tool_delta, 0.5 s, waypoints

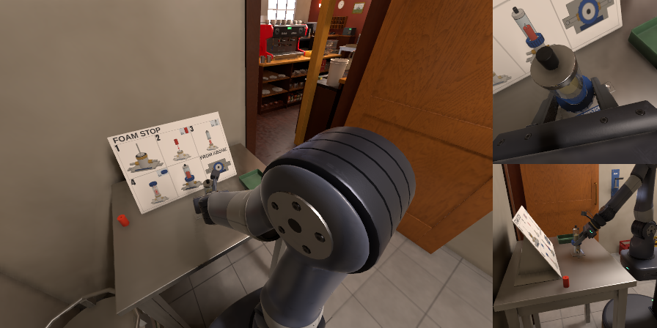R -131 514 437, -24 67 70, 94 -1 33, 54. Camera 580, 0 63 78, 100 0 0

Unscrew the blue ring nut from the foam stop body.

R502496502580501429490
